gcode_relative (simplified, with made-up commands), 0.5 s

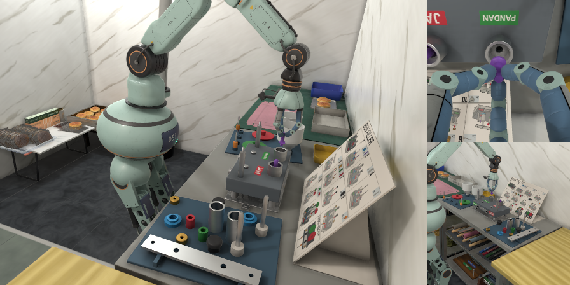R 538 -47 183, 0 0 -100, 51 86 0, 8, tips 0 -12 145, 11 6 146, -10 6 145. Base. Camera 604 -993 543, -29 87 -41, 94 34 5

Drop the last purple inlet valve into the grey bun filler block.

G91 G1 X0.2 Y-0.1 Z-14.5 A0.3 B-0.3 C-0.5 S0.0
